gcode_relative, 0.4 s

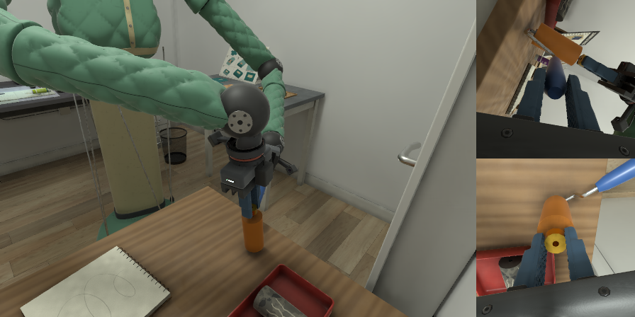R 888 144 130, 0 14 -99, -51 85 12, 22. L 768 252 76, 77 -62 -12, 22 7 97, 23. Base. Camera 1246 -83 472, -77 42 -48, 46 89 3

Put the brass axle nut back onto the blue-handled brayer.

T1 G91 G1 X0.3 Y1.1 Z-6.3 A0.0 B0.0 C0.0 S0.0
T2 G91 G1 X0.0 Y0.0 Z0.0 A0.0 B0.0 C0.0 S13.8
